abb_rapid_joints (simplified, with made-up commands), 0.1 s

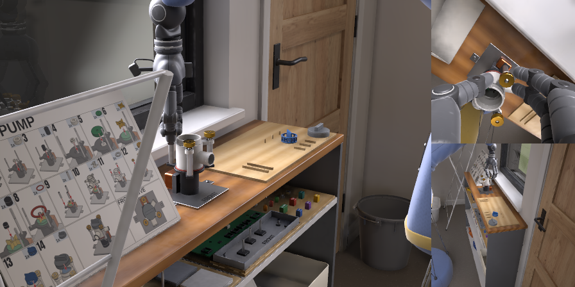R joints 127 -3 -116 95 -60 34 -120, 686 214 1004, 0 -1 -100, 62 -79 0, 30, tips 0 -27 177, 15 25 178, -15 26 178. Torso joints 579. Camera -175 1274 1427, 54 -78 -32, -82 -57 0
MoveAbsJ [126.6,-2.6,-115.7,94.5,-60.0,34.4,-120.2], v10, fine, tool0;
g_MoveTo 30.3;
Set_thumb [0.0,-27.1,177.0];
Set_index [15.2,25.5,177.7];
Set_middle [-15.2,25.8,178.3];
Set_torso [579.3];

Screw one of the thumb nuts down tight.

MoveAbsJ [126.7,-2.3,-115.6,94.9,-59.8,33.9,-120.0], v20, fine, tool0;
g_MoveTo 29.9;
Set_index [15.2,26.1,177.8];
Set_middle [-15.2,25.4,178.2];
